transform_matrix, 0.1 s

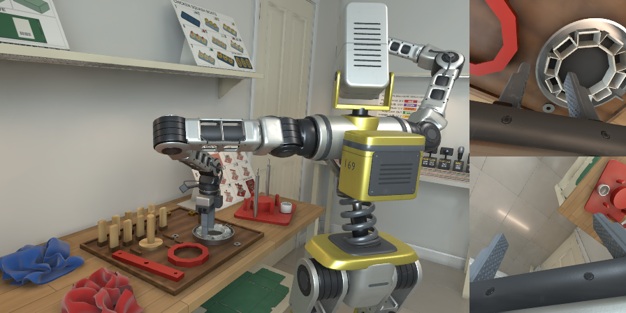R 378 -244 518, 0 0 -100, 0 100 0, 110. L 256 381 65, 0 0 -100, 85 -52 0, 45. Base. Camera -788 583 522, 95 -26 -20, -26 -97 4
right matrix: -1.000 0.000 0.001 0.378 0.000 1.000 0.000 -0.244 -0.001 0.000 -1.000 0.518; gripper: 0.110
left matrix: 0.521 0.854 0.002 0.256 0.854 -0.521 -0.003 0.381 -0.001 0.003 -1.000 0.065; gripper: 0.045
base: 0.000 0.000 0.000

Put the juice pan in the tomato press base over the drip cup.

left matrix: 0.523 0.852 0.001 0.256 0.852 -0.523 -0.003 0.381 -0.002 0.002 -1.000 0.050
